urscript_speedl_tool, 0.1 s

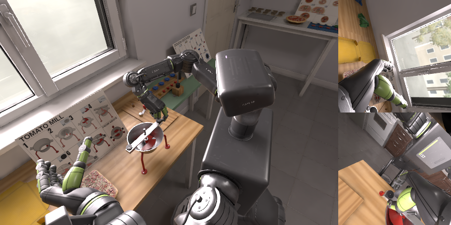R -75 644 630, 0 100 0, 89 0 -45, 38, tips 15 21 124, 24 73 125, 6 74 125, -10 40 66, -21 39 60. L -235 334 220, -29 -10 95, 90 -37 24, 96, tips 15 12 123, 21 -106 124, 4 -106 125, -13 -107 122, -28 -104 102. Base. Camera 841, -2 70 71, 100 3 0

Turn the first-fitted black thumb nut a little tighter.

speedl(in_tool([0.004, -0.002, 0.054, 0.12, 0.00, -0.10]), a=5) # right
rq_move(154) # right
set_thumb([0.000, 0.000, 0.000]) # right
set_index([0.000, 0.000, 0.000]) # right
set_middle([0.000, 0.000, 0.000]) # right
set_ring([0.000, 0.000, 0.000]) # right
set_little([0.000, 0.000, 0.000]) # right
speedl(in_tool([0.000, 0.000, 0.000, 0.00, 0.00, 0.00]), a=5) # left
rq_move(0) # left
set_thumb([0.000, 0.000, 0.000]) # left
set_index([0.000, 0.000, 0.000]) # left
set_middle([0.000, 0.000, 0.000]) # left
set_ring([0.000, 0.000, 0.000]) # left
set_little([0.000, 0.000, 0.000]) # left
set_base([0.000, 0.000, 0.00])
